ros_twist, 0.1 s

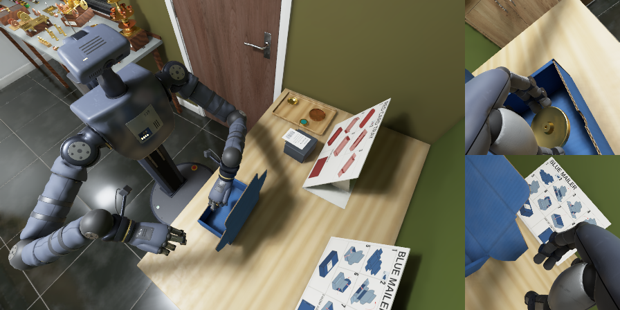R 496 -237 273, 22 12 -97, 84 47 25, 35, tips 15 22 124, 23 72 125, 6 72 125, -10 40 66, -21 39 60. L 471 -25 107, 0 -1 -100, -9 100 -1, 50, tips 15 -9 125, 24 -73 126, 7 -74 125, -10 -41 59, -22 -41 54. Base. Camera 778 -205 969, -39 37 -84, 79 60 -9

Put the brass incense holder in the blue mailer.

right_twist: {linear: {x: 0.000, y: 0.000, z: 0.000}, angular: {x: 0.00, y: 0.00, z: 0.00}}
right_gripper: {position: 0.035}
right_thumb: {thumb_x: 0.000, thumb_y: 0.000, thumb_z: 0.000}
right_index: {index_x: 0.000, index_y: 0.000, index_z: 0.000}
right_middle: {middle_x: 0.000, middle_y: 0.000, middle_z: 0.000}
right_ring: {ring_x: 0.000, ring_y: 0.000, ring_z: 0.000}
right_little: {little_x: 0.000, little_y: 0.000, little_z: 0.000}
left_twist: {linear: {x: 0.004, y: -0.052, z: -0.144}, angular: {x: 0.01, y: 0.02, z: -0.06}}
left_gripper: {position: 0.035}
left_thumb: {thumb_x: 0.000, thumb_y: 0.000, thumb_z: 0.000}
left_index: {index_x: 0.000, index_y: 0.000, index_z: 0.000}
left_middle: {middle_x: 0.000, middle_y: 0.000, middle_z: 0.000}
left_ring: {ring_x: 0.000, ring_y: 0.000, ring_z: 0.000}
left_little: {little_x: 0.000, little_y: 0.000, little_z: 0.000}
cmd_vel: {linear: {x: 0.000, y: 0.000}, angular: {z: 0.00}}
